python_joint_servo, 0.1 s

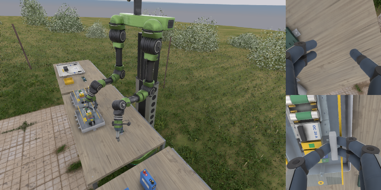R joints -22 -5 104 -20 -66 -147, 467 -97 991, -3 1 -100, -99 14 4, 5, tips 0 -11 144, 12 12 146, -12 12 146. L joints 11 -6 107 -24 -70 -141, 463 338 1008, -1 0 -100, 67 74 -1, 61, tips 0 40 146, 12 -38 147, -12 -39 147. Torso joints 836. Base. Camera 814 943 1800, -58 -62 -54, -75 66 4
right.servo_j([-0.386, -0.087, 1.815, -0.344, -1.155, -2.561])
right.gripper.move(0.005)
right.move_thumb(0.000, -0.011, 0.144)
right.move_index(0.012, 0.012, 0.146)
right.move_middle(-0.012, 0.012, 0.146)
left.servo_j([0.191, -0.103, 1.875, -0.424, -1.219, -2.469])
left.gripper.move(0.061)
left.move_thumb(0.000, 0.040, 0.146)
left.move_index(0.012, -0.038, 0.147)
left.move_middle(-0.012, -0.039, 0.147)
torso.move(0.836)
base.move(0.000, 0.000, 0.000)

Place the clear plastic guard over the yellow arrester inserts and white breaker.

right.servo_j([-0.385, -0.090, 1.795, -0.346, -1.131, -2.552])
right.gripper.move(0.000)
right.move_thumb(0.000, 0.017, 0.127)
right.move_index(0.012, -0.015, 0.131)
right.move_middle(-0.012, -0.015, 0.131)
left.move_index(0.012, -0.037, 0.147)
left.move_middle(-0.012, -0.038, 0.147)
